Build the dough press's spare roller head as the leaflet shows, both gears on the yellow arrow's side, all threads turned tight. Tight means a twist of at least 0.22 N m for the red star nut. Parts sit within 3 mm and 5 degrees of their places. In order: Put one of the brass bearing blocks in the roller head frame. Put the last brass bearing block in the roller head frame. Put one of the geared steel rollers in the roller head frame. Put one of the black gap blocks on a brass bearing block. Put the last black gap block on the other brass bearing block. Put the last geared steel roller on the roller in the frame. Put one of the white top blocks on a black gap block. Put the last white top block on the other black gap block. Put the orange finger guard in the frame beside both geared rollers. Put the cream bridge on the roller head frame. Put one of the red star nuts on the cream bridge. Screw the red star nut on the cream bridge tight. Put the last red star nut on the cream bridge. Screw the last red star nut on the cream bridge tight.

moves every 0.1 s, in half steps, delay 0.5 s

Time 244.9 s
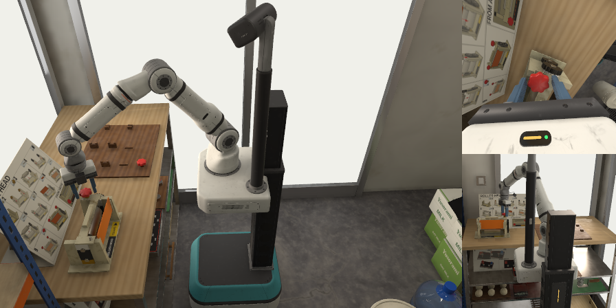C538 R365740487500600500580500559052e438641528

R500498500500376500500
R500498500500376500500
R500500500500376500500
R500500500498376500500
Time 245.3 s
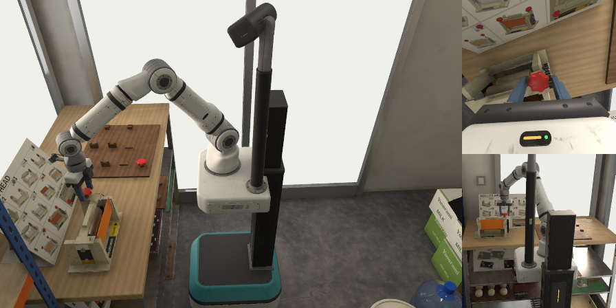C538 R365740487500600500504500600052e438641528

R500500500498376500500
R500500500500376500500
R500500500500376500500
R500498500500376500500
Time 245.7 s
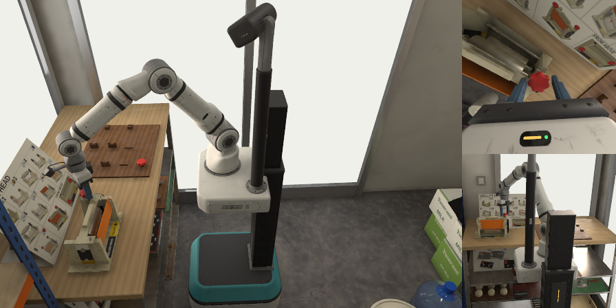C538 R365740487500600500424499565052e438641528

R500500500500376500500
R500500500498376500500
R500500500498376500500
R500498500498376500500
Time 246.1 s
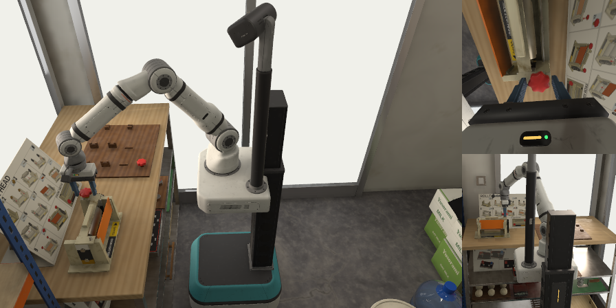C538 R365740487500600500402500482052e438641528

R502498500500402500486
R500500500500450500500
hold
hold
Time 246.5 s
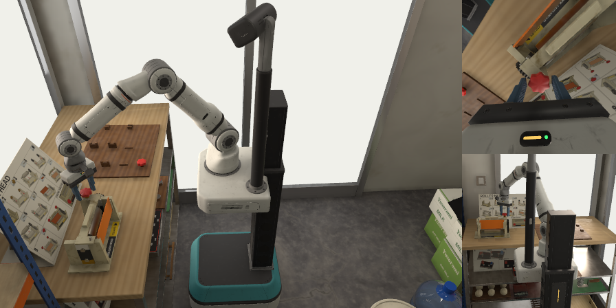C538 R365740487500600500453500412052e438641528

hold
R500500502500500500494
R500500502500528500500
R500500502500576500500
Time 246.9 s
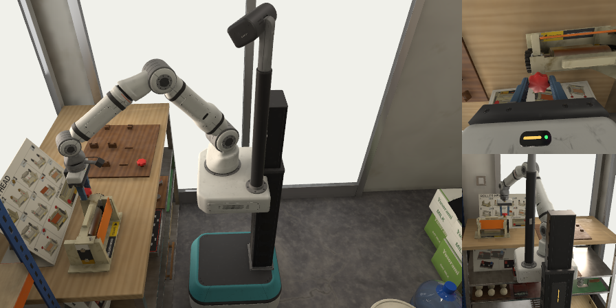C538 R365740487500600500507500400043e438641528

R500500502500610500500
R500500502502624500500
R500500502502626500500
R500500502502626500500
R500500502502624500500
R502500504502624500500
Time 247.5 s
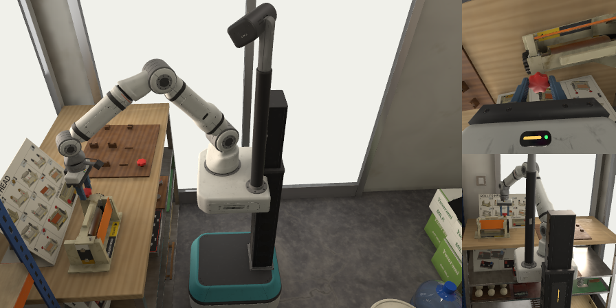C538 R365740487500600500483500401042e438641528

R502500504502606498500
R502500504502576498500
R502500504502552498500
R502500504502542498500
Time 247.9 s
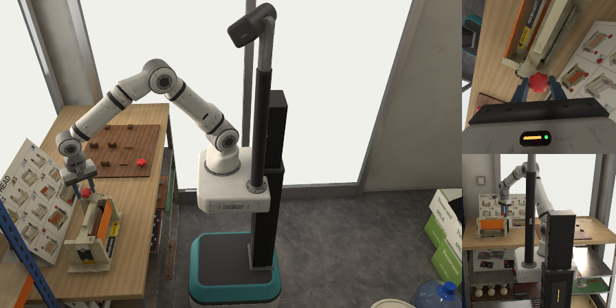C538 R365740487500600500413500451042e438641528

R502500504502542498500
R502500504502542498500
R502500502502558498500
R504500502502590498500
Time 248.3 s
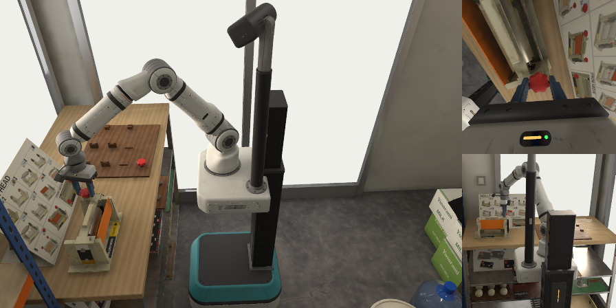C538 R365740487499600499403499523042e438641528

R504500502502614498500
R504500502502624498500
R504500502502624498500
R504500502500624498500
